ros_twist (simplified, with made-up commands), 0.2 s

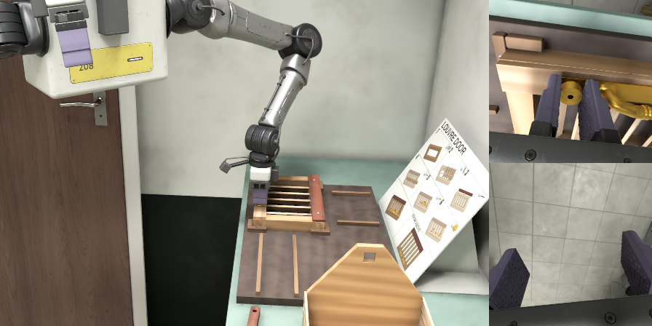R 502 -251 631, 13 6 -99, 93 -36 10, 94. L 200 365 86, 0 0 -100, -72 69 0, 21. Base. Camera 1348 -591 840, -72 56 -40, 61 79 2

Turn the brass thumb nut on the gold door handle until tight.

right_twist: {linear: {x: 0.000, y: 0.000, z: 0.000}, angular: {x: 0.00, y: 0.00, z: 0.00}}
right_gripper: {position: 0.094}
left_twist: {linear: {x: 0.000, y: 0.000, z: 0.000}, angular: {x: 0.00, y: 0.00, z: -2.00}}
left_gripper: {position: 0.013}
cmd_vel: {linear: {x: 0.000, y: 0.000}, angular: {z: 0.00}}
